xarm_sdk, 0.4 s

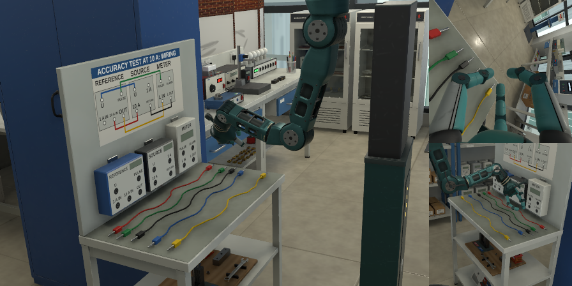R 472 -231 957, -6 -84 -54, -88 -20 42, 28, tips 0 -23 153, 19 11 153, -19 11 153. Base. Camera -275 1485 1535, 42 -86 -30, -90 -43 -5
arm.set_servo_cartesian([471.7, -231.0, 957.3, 142.2, -46.7, -47.6])
arm.set_gripper_position(163)
arm.move_thumb(0.0, -22.6, 152.8)
arm.move_index(19.4, 11.2, 152.8)
arm.move_middle(-19.5, 11.2, 152.8)
base.move(0.0, 0.0, 0.0)

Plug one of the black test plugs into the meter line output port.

arm.set_servo_cartesian([471.7, -231.0, 920.4, 142.2, -46.6, -47.6])
arm.set_gripper_position(165)
arm.move_index(20.0, 10.9, 153.0)
arm.move_middle(-20.0, 10.9, 153.0)
